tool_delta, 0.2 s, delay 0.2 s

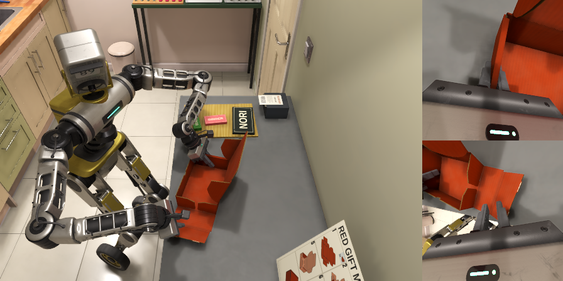R -105 950 548, 36 84 40, 29 31 -91, 18. L 3 1029 872, 56 81 -14, -24 0 -97, 9. Base. Camera 1053, 0 71 70, 100 0 0

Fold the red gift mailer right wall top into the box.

R497530498501519529492 L495501509500501500499 B500500500
